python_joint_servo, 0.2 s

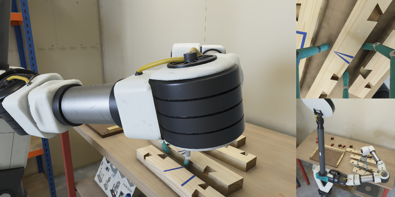R joints 129 71 -109 114 -80 93 47, 465 -301 872, 0 0 -100, -100 9 0, 91, tips 0 -52 199, 45 26 199, -45 26 199. Torso joints 199. Base. Camera 24 -739 1215, 56 78 -26, 81 -59 -2
arm.servo_j([2.245, 1.243, -1.904, 1.992, -1.394, 1.622, 0.817])
arm.gripper.move(0.091)
arm.move_thumb(0.000, -0.052, 0.199)
arm.move_index(0.045, 0.026, 0.199)
arm.move_middle(-0.045, 0.026, 0.199)
torso.move(0.199)
base.move(0.000, 0.000, 0.000)

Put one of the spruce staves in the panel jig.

arm.servo_j([2.245, 1.243, -1.904, 1.993, -1.395, 1.621, 0.817])
arm.move_thumb(0.000, -0.045, 0.199)
